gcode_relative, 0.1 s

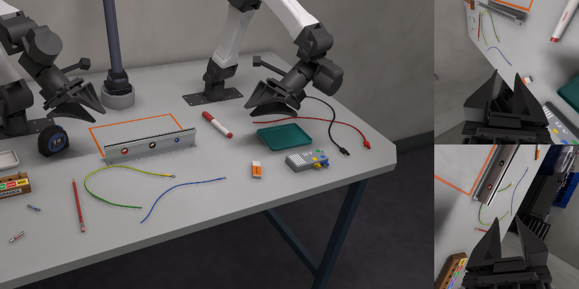R 257 -134 936, 58 49 -65, 32 59 74, 34. L 351 243 936, 14 -77 -62, -6 62 -78, 37. Camera 1165 -366 1533, -69 44 -58, 47 88 11

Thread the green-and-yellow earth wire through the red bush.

T1 G91 G1 X-10.7 Y3.0 Z-2.8 A-3.3 B-1.9 C3.9 S34.4
T2 G91 G1 X4.0 Y-10.5 Z-2.2 A2.0 B-3.5 C-6.4 S32.6
